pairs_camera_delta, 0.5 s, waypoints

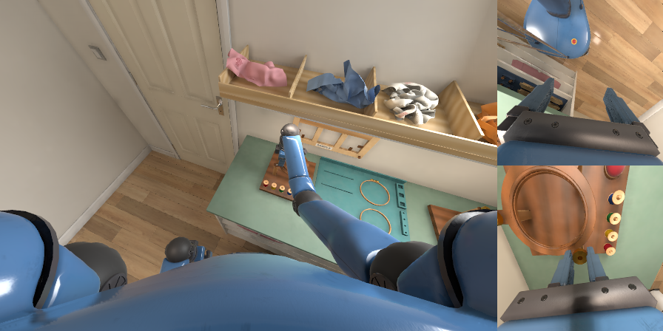R 179 -21 903, 0 55 83, -23 81 -54, 27. L -212 381 693, 0 55 84, -100 0 0, 94. Base. Camera 1735, 0 -55 -84

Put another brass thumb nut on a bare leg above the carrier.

R: position x=-16 y=-6 z=+12 rotation rx=+0.3 ry=-3.6 rz=-5.1 grip=-10 | L: position x=+0 y=+0 z=+0 | base forward=+0 left=+0 turn_left=+0.0
